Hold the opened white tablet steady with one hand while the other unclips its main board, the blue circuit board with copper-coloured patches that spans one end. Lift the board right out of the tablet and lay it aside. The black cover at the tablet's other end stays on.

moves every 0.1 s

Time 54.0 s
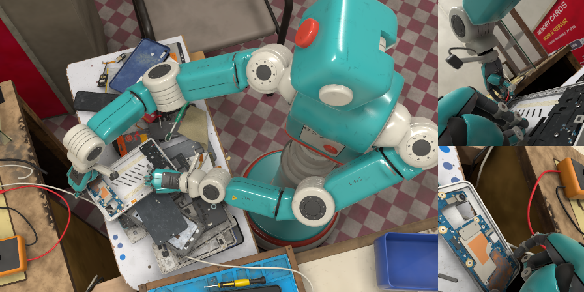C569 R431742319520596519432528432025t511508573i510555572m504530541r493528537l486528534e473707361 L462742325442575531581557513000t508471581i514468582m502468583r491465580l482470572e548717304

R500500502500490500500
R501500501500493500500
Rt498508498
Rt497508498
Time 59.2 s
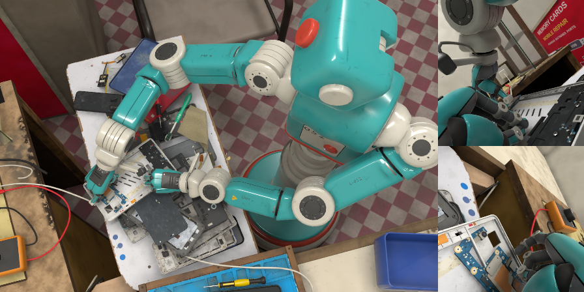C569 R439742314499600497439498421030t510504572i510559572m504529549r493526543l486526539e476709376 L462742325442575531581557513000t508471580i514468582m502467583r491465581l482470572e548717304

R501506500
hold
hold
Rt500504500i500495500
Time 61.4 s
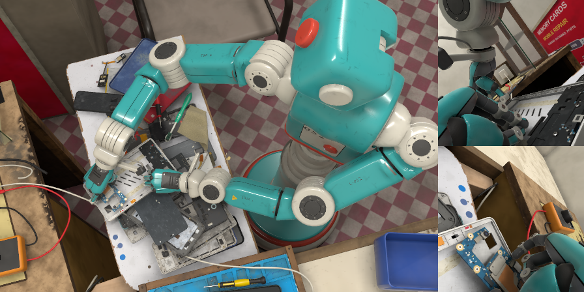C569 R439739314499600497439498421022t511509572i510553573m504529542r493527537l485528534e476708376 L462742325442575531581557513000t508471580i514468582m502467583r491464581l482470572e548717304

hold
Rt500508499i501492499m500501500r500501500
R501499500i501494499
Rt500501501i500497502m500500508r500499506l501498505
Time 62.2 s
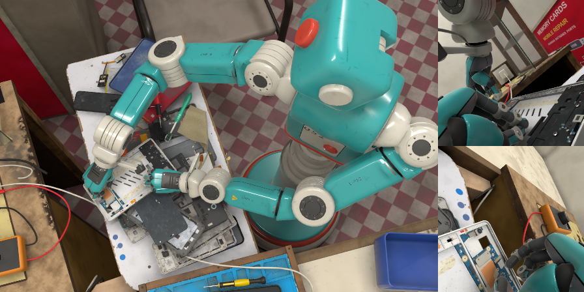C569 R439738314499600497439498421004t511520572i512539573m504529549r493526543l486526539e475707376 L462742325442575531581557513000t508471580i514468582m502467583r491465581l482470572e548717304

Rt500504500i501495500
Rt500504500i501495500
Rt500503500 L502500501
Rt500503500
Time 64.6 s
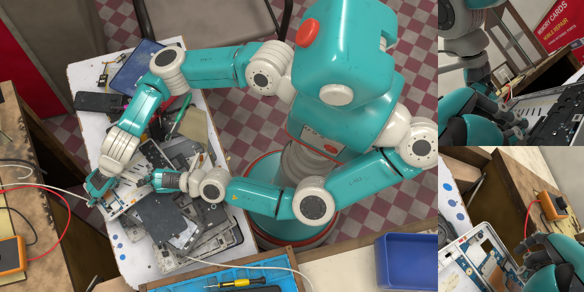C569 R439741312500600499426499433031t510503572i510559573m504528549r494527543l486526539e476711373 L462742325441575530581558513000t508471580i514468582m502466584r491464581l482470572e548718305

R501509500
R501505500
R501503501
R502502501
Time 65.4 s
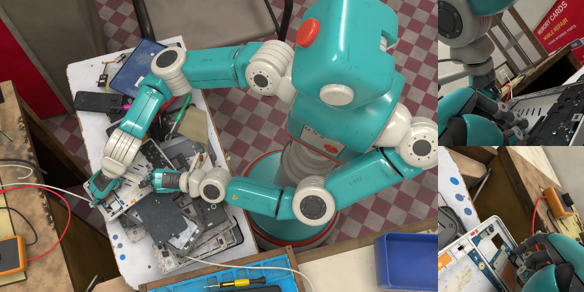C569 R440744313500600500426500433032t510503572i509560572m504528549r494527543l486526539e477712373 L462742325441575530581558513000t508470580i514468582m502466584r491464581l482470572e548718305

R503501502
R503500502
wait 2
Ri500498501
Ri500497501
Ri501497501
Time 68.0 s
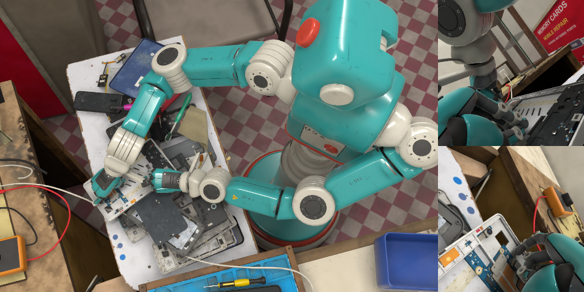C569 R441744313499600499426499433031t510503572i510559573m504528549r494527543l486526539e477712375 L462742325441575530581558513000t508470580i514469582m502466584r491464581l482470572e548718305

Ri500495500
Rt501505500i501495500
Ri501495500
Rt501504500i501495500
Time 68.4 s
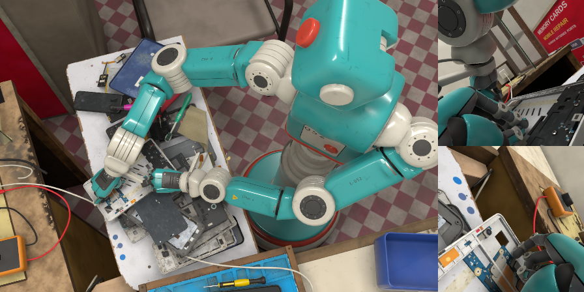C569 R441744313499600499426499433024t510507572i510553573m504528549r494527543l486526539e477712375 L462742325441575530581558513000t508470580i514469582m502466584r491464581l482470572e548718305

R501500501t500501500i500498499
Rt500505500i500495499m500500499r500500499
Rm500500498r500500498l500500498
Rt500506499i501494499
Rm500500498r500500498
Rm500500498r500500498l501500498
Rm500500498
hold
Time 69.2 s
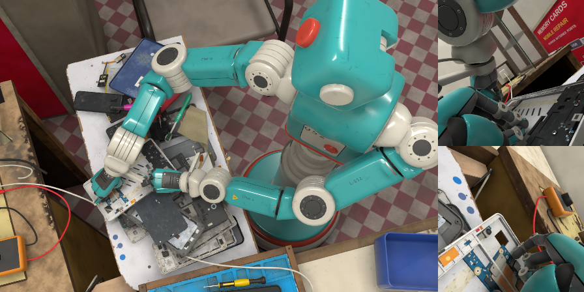C569 R441744313499600499426499433023t510508572i510553572m504528545r494527540l486526536e477712375 L462742325441575530581558513000t508470580i514469582m502466584r491464581l482470572e548718305

R501499500
R501497500 Lt501497500
R501494501
R501491501
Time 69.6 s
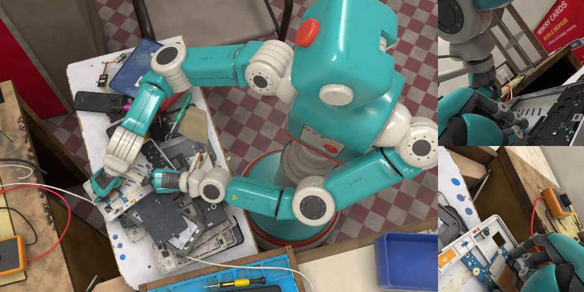C569 R441743313499600499426499433022t510509572i510553573m504528545r494526540l486526536e477711375 L462742325441575530581558513000t508470581i514468582m502466584r491464581l482470572e548718305

R501490500i501493498m500501499r500501499l500501500
R502490500t500507499i501491498
R502490501
R501491501t500508499i501490498m500500498r500500498l500500499
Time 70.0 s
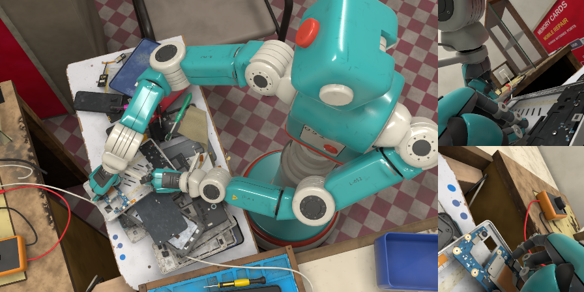C569 R441739313499600499426499433023t510508572i510553573m504529544r494527539l486527535e476709375 L462742325441575530581558513000t508470581i514468582m502466584r491464581l482470572e548718305

R501494501
R501497500
hold
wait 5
Rt501510498i501492498m500501499r499501500l500501499
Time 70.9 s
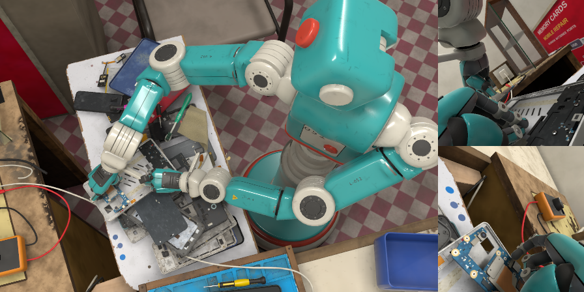C569 R441738313499600499426499433023t510508573i510552573m504529542r494527537l486527534e476709375 L462742325441575530581558513000t508470581i514468582m502466584r491464581l482470572e548718305

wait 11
Lt501498499
hold
hold
hold
hold
hold
hold
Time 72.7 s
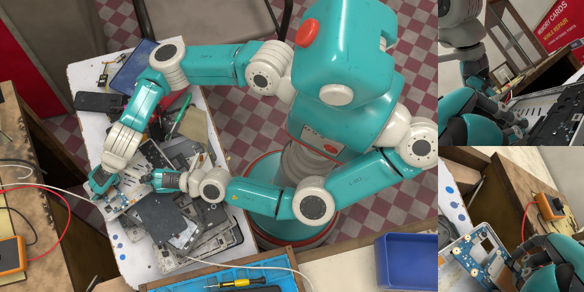C569 R441738313499600499426499433023t510508573i510552573m504530541r493528537l486528534e476709375 L462742325441575530581558513000t508470581i514468582m502466584r491464581l482470572e548718305

R499498505500501500500 L502500500
R497497509500502500500 L503494499m501504498r501502499l500499500
R495497516500503500500 L506486498t501507502i501493502m500495501r500493501l497494502
R494498524500504500500 L510479497t500525503i501477503m498476502r499479503l495474501
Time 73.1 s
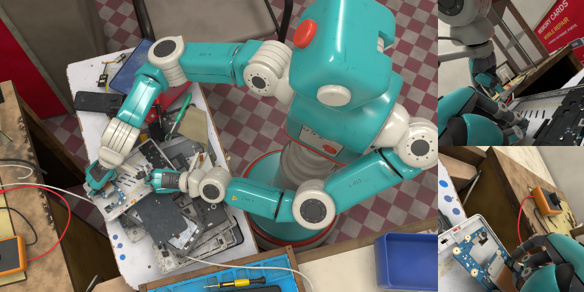C569 R439738317500600499424499435023t510508573i510552573m504530541r493528537l486528534e476707378 L462739324442576530581557513000t508471581i515467583m502466584r492464581l482468573e549717302

R490499532500506500500 L513476496t500536500i500465500m499465500r500470501l499465496
R487500536501507500500e505487520 L515474494t501531498i500470497m501472498r500473498
R486503540501508500500e509503517 L518474492i499482497m502483497r501483497
R485506543501508500500 L520476491i499493498m501494498l502494497
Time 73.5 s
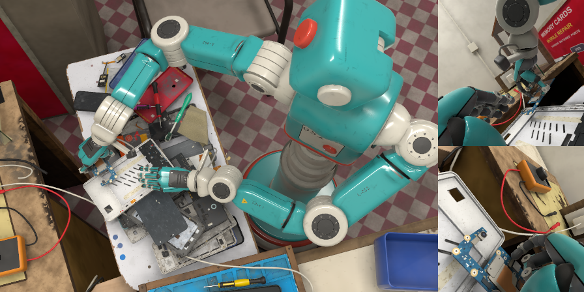C569 R433738331500600499418500442023t510508573i510552573m504530541r493528537l486528534e478703386 L468729322442576530581557514063t509506582i515433583m502433583r491432581l481436570e553714293

R485509543501508500500 L521479490l501495497e512488478
R486512540501508500500 L521481490t501500500e513487479
R488512535501507500500 L520485491e513490483
R490511529501506500500 L517489492
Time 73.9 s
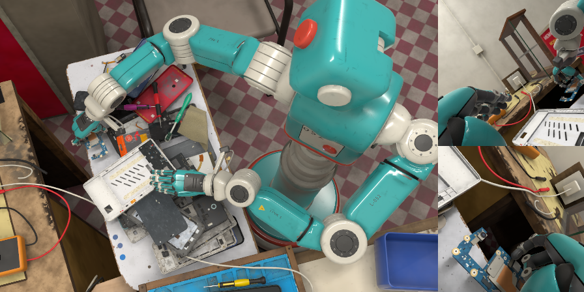C569 R426743347500600500412500452023t510508572i510552573m504530541r493528537l486528534e483708391 L476721317442576530581557514063t510508581i514430582m502430583r492430580l482433569e559710284

R494512521500504500500 L512493495
R496511514500503501500 L508496497
R499507508 L505498498
hold
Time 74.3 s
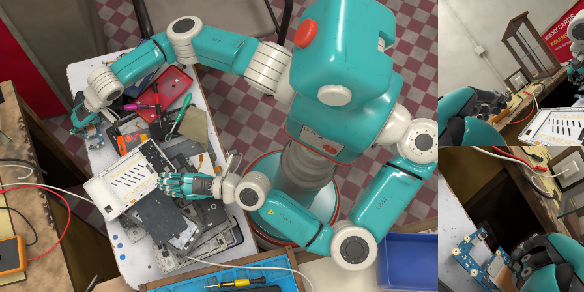C569 R423748354500600500410500456023t510508572i510552573m504530541r493528537l486528534e484710392 L480719316442576530581557514063t510508581i514430582m502430583r492430580l482433569e562709282

hold
hold
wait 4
R503503500
R503507500499500500500
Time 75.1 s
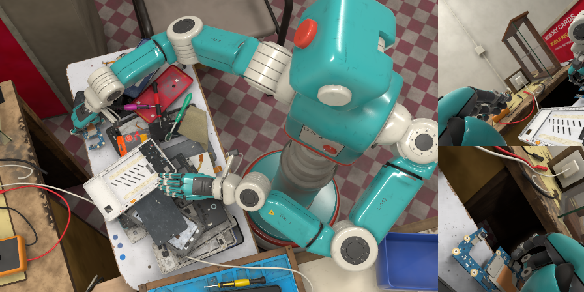C569 R423748354500600501410500456023t510508572i510552573m504530541r493528537l486528534e484710392 L480719315442576530581557514063t510508581i514430582m502430583r492430580l482433569e562709282

R503509500
R502509500
R502508500
R502507501
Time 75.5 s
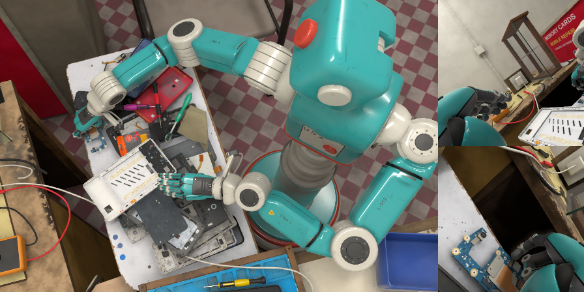C569 R424752354500600500410500456023t510508572i510552573m504530541r493528537l486528534e485712391 L480719315442576530581557514063t510508581i514430582m502430583r492430580l482433569e562709282

R502505501
R502502500
R502501500
hold
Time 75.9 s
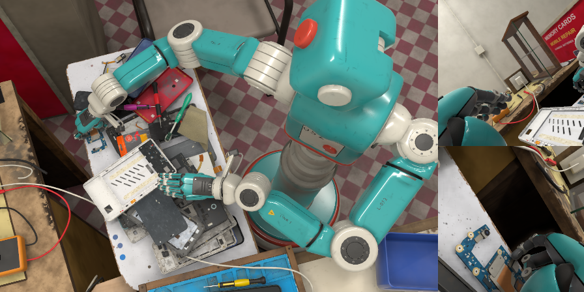C569 R424754354500600500410500456023t510508573i510552573m504530541r493528537l486528534e485712391 L480719315442576530581557514063t510508581i514430582m502430583r492430580l482433569e562709282

hold
Rt500506499i501493498
Rt500502500i500497500
Rt500499500i500501500
R502499501t500497500i500504500
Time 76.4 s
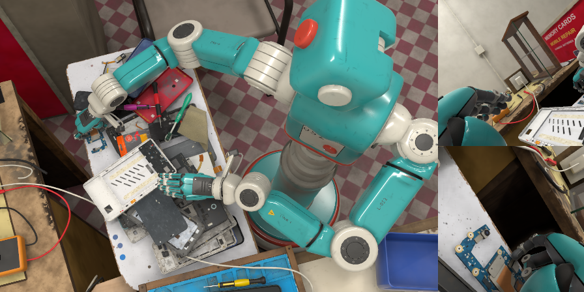C569 R424755353500600500410500456024t510508573i510552573m504530541r493528537l486528534e485712391 L480719315442576530581557514063t510508581i514430582m502430583r492430580l482433569e562709282

Rt499496500i500505500
Rt500497500
Rm500499503r500500501l500499502
Rm500500504r501498502
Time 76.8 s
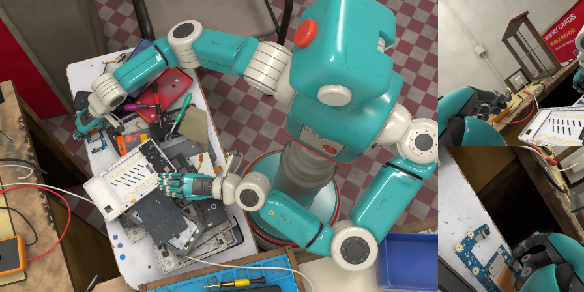C569 R424755354500600500410500456029t510504573i510557573m504530541r493528537l486528534e485712391 L480719315442576530581557514063t510508581i514430582m502430583r492430580l482433569e562709282

Rt500501500m500500504r500499504l500499504
Rm500500504r500499502l500500502
Rr500500502l500500502
R502498501m500499503
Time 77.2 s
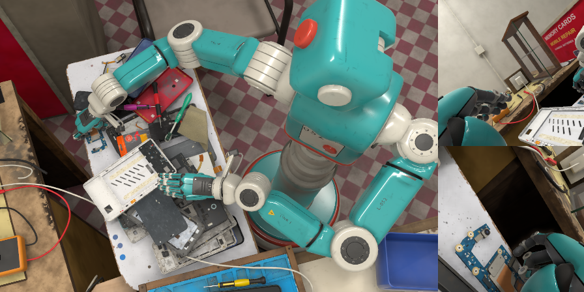C569 R424755354500600500410500456028t510505573i510557573m504529547r493527541l485527537e485712391 L480719315442576530581557514063t510508581i514430582m502430583r492430580l482433569e562709282

R502497501t500499500r500500501
R502495500r500500502l501499502
R502491500t500497500i500503500r500500502
R502483500
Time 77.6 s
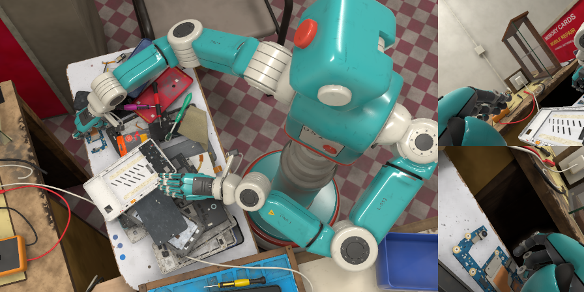C569 R424753354500600500410500456029t510504573i510558573m504529549r493526543l486526539e485712391 L480719315442576530581557514063t510508581i514430582m502430583r492430580l482433569e562709282

R502476501t500497501i500505502
R502470501t501494503i500505503
R502467501499500500500t501494504i500505504
R503470503493500503500t500492506i500507505
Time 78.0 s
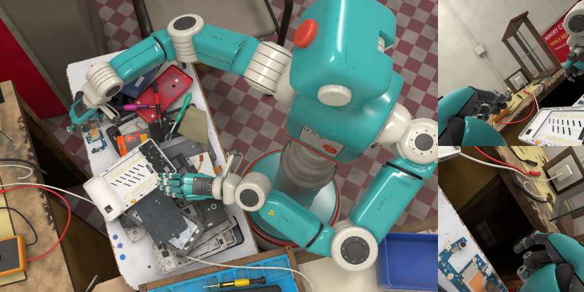C569 R424741354500600499410500456039t511498575i510564576m504529549r493526543l486526539e484709393 L480719315442576530581557514063t510508581i514430582m502430583r492430580l482433569e562709282

R504475507486500506500
R505478510483500507500t499496502
R506478510483500507500
R506479510483500507500
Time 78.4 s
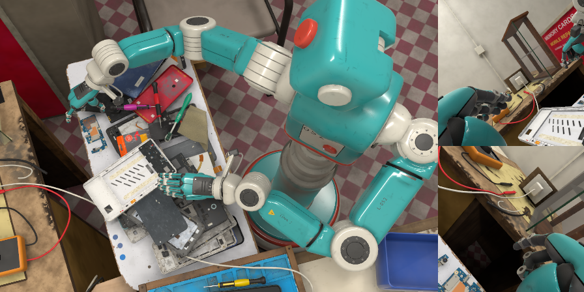C569 R425731357491597477411482458047t510492579i510570580m504529549r493526543l486526539e490714396 L480719315442576530581557514063t510508581i514430582m502430583r492430580l482433569e562709282

R505480509483500507500
R503487505489500505500
R502495502
hold
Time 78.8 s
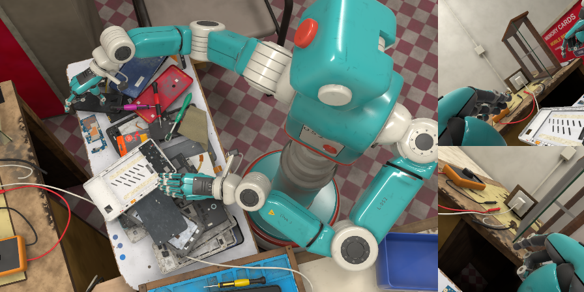C569 R426726358485591462413469462047t510492579i510570580m504529549r493526543l486526539e494717397 L480719315442576530581557514063t510508581i514430582m502430583r492430580l482433569e562709282

hold
hold
hold
hold
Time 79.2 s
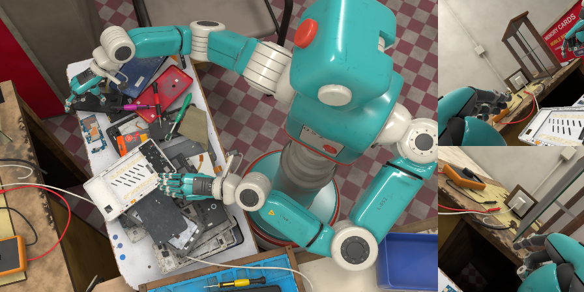C569 R426726358485591462413470462047t510492579i510570580m504529549r493526543l486526539e494717397 L480719315442576530581557514063t510508581i514430582m502430583r492430580l482433569e562709282

hold
hold
hold
hold
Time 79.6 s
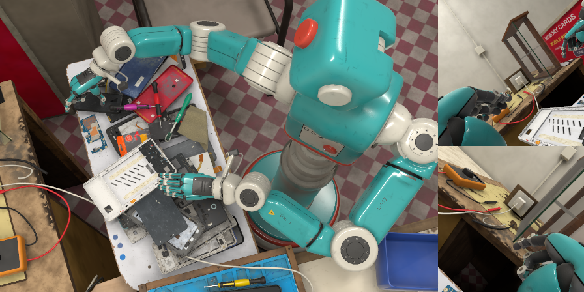C569 R426726358485591462413470462047t510492579i510570580m504529549r493526543l486526539e494717397 L480719315442576530581557514063t510508581i514430582m502430583r492430580l482433569e562709282

done
